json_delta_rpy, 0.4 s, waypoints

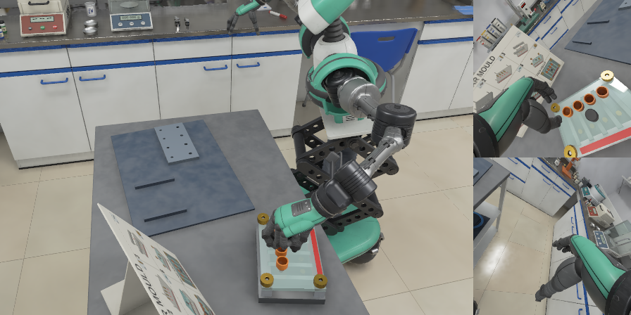R 390 -308 207, 0 0 -100, 100 0 0, 96, tips 15 -12 123, 21 106 124, 4 106 125, -13 107 122, -28 104 102. L 284 770 153, 1 -1 -100, -100 -2 -1, 35, tips 15 -21 124, 24 -72 125, 7 -71 125, -10 -40 66, -21 -39 59. Base. Camera 398 1369 844, 0 -79 -61, -100 -2 3

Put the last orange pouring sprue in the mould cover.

{"left": {"position": {"x": -10.8, "y": 6.5, "z": 43.1}, "rotation": {"roll": -0.1, "pitch": 0.0, "yaw": 0.0}, "grip": 0.36, "thumb": {"thumb_x": 0.1, "thumb_y": 0.1, "thumb_z": 0.0}, "middle": {"middle_x": 0.0, "middle_y": 0.3, "middle_z": 0.0}, "ring": {"ring_x": 0.0, "ring_y": 0.0, "ring_z": 0.1}, "little": {"little_x": 0.2, "little_y": -0.1, "little_z": -0.1}}}
